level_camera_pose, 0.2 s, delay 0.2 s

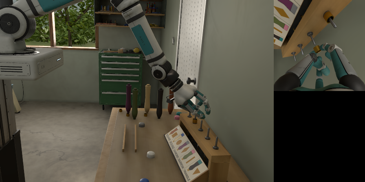R 285 354 932, 71 69 -12, 69 -72 -11, 38, tips 0 28 100, 16 -6 148, 16 22 146, -16 22 146, -16 -5 148. Base. Camera 1418, 1 27 96, 100 -3 0
R571588483571569488569428489038t500500500i500500500m500500500r500500500l500500500 B500500500

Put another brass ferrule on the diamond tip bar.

R571591483574567491566426486038i492501496l508501496
